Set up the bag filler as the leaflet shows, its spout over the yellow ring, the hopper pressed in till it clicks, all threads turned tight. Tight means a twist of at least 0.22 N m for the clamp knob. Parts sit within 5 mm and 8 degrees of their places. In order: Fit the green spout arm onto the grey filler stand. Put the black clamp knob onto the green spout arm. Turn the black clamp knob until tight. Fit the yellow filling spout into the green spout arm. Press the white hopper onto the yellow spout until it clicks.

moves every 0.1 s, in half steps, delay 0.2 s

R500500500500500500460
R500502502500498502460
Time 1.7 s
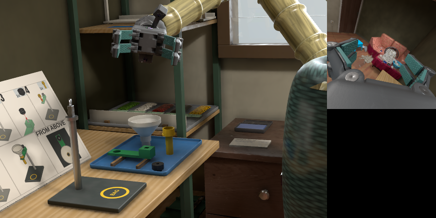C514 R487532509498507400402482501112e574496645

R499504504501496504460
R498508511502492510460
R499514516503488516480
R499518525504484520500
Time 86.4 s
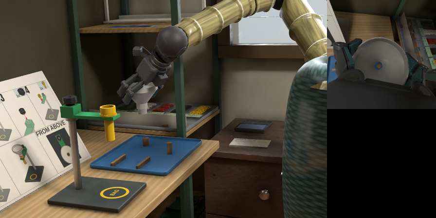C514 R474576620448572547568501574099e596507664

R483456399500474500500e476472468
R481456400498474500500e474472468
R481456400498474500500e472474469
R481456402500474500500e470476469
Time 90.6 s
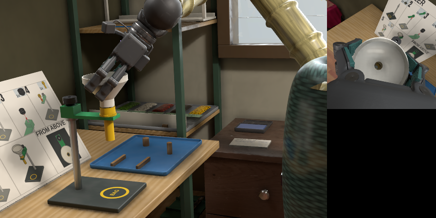C514 R458555529430571496499504600099e562491630

hold
R500504500
R500508500
R500514500
R498518500
R498524500
R498528500
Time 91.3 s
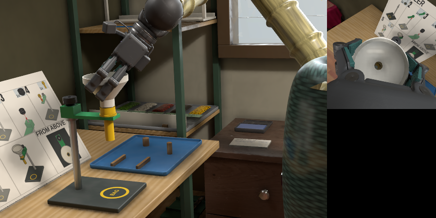C514 R458555529430571496499504600099e562490630

R498532500
hold
hold
R498514500
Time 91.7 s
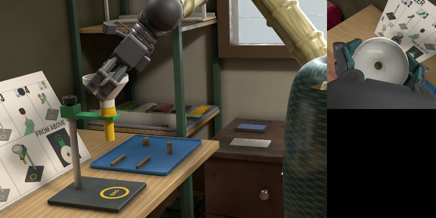C514 R458555529430571496499504600099e562490630

R498502498500500500512e496504503
R498498498
hold
R502496500
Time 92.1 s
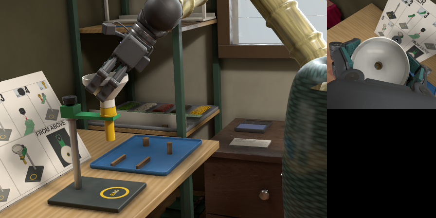C514 R457556529431572497499504600112e562491630

R502498500
R504494501
R512486500
R527474501
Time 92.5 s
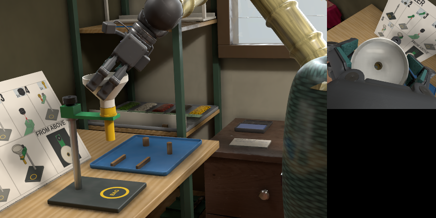C514 R458555529430572496499504600112e562490630

R537464501
R545450502e539486513
R551440502e543488514
R549434503e547486511
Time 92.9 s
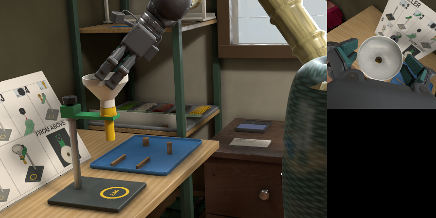C514 R464548529430571496499504600112e567488631

R547430501e548486507
R541436500e540488505
R531450502e529490505
R518466501e519494502
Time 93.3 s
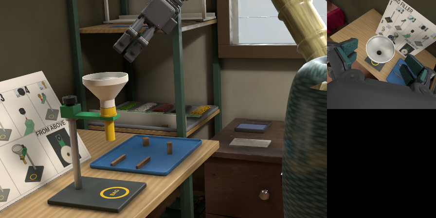C514 R476532530430571496499504600112e580485634

R510480500
R506490499
hold
hold
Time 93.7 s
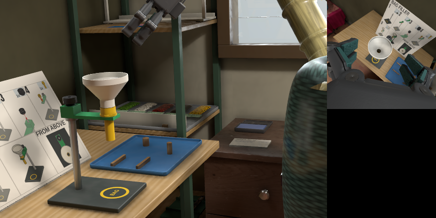C514 R479526530430572496499504600112e583484635

hold
hold
hold
hold
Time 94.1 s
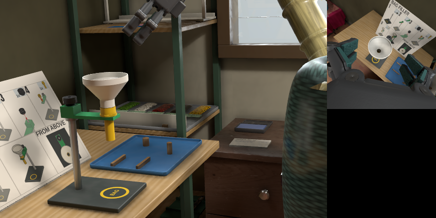C514 R479526530430572496499504600112e583484635

hold
hold
hold
hold
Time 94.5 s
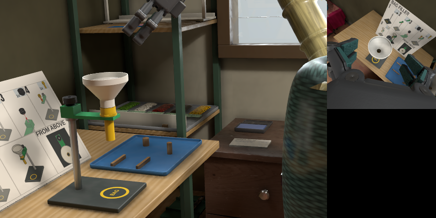C514 R479526530430572496499504600112e583484635

done
